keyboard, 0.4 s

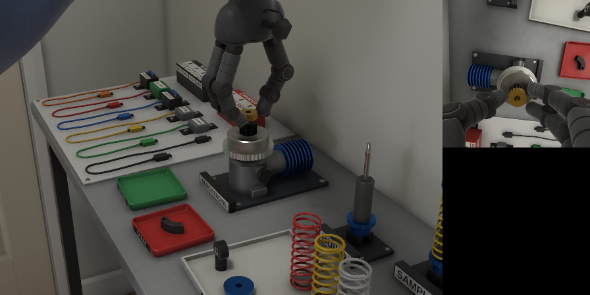R 40 382 908, 0 100 0, -87 0 -50, 29, tips 0 -26 176, 15 26 178, -15 25 177. Camera 529, 0 45 90, 100 1 0

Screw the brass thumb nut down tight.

> a2 f1 w1 q44 middle 0 0 1
